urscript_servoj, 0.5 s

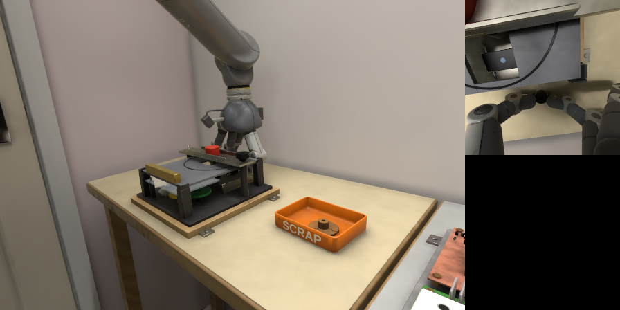R joints -5 41 -10 84 -9 65 -91, 689 -18 815, 1 1 -100, 41 91 2, 17, tips 0 -23 158, 30 124 158, 0 17 161, -30 120 161. Torso joints 625. Camera 138 -383 1028, 79 56 -25, 57 -82 -7
servoj([-0.0815, 0.7082, -0.1718, 1.4675, -0.1576, 1.1383, -1.5883])
rq_move(226)
set_thumb([0.000, -0.023, 0.158])
set_index([0.030, 0.124, 0.158])
set_middle([0.000, 0.017, 0.161])
set_ring([-0.030, 0.120, 0.161])
set_torso([0.625])

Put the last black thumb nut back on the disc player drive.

servoj([-0.0879, 0.7046, -0.1770, 1.4586, -0.1717, 1.1591, -1.5870])
rq_move(252)
set_thumb([0.000, -0.018, 0.155])
set_index([0.030, 0.108, 0.169])
set_middle([0.000, 0.009, 0.156])
set_ring([-0.030, 0.110, 0.169])
